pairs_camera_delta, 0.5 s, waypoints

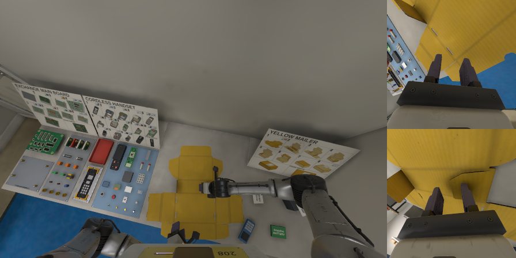R 63 336 824, -42 33 85, 91 17 38, 39. L -73 489 704, -6 -20 98, 47 86 21, 40. Base. Head 0 69. Camera 921, 0 -36 -93

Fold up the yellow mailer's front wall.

R: position x=-1 y=+1 z=+3 rotation rx=+0.0 ry=-0.3 rz=+0.1 grip=+1 | L: position x=+10 y=+64 z=+9 rotation rx=+10.6 ry=-3.8 rz=+19.4 | base forward=+0 left=+0 turn_left=+0.0 | head pan=+0.2 tilt=-0.1
